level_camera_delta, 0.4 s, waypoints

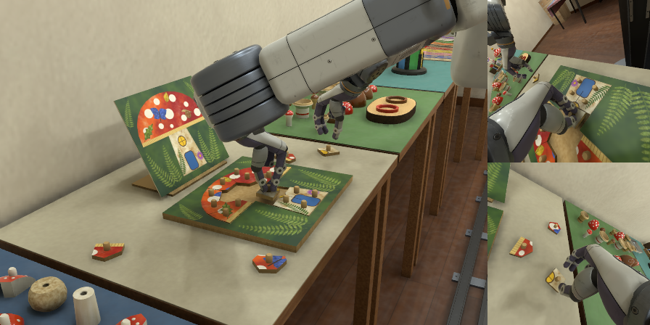R 212 424 1227, 0 100 0, -51 0 86, 33, tips 15 23 124, 24 71 125, 7 71 125, -10 40 66, -21 39 60. L 43 439 939, 0 100 0, -84 0 -54, 3, tips 15 -34 124, 24 -50 126, 6 -55 125, -10 -41 60, -22 -40 55. Base. Camera 483, -1 38 92, 100 2 0

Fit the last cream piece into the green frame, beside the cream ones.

R500530499500500500487t500507500i499493500m500491500r500500500l500500500 L498510498500503500497t500495499i499502499m500503499r500500500l500500500 B500500500
